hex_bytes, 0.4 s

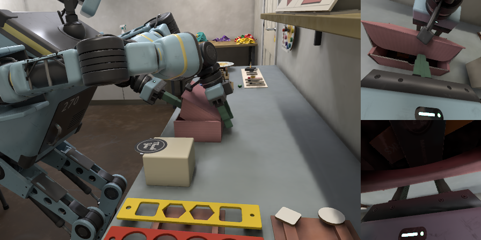R 128 305 777, 36 93 -7, 20 -1 98, 60. L -17 261 820, 85 51 -15, -18 0 -98, 0. Base. Camera 349, -2 36 93, 100 7 0

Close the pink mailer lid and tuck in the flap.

7AF7FD8B48076498087467F080481181281F80AFFC800800800
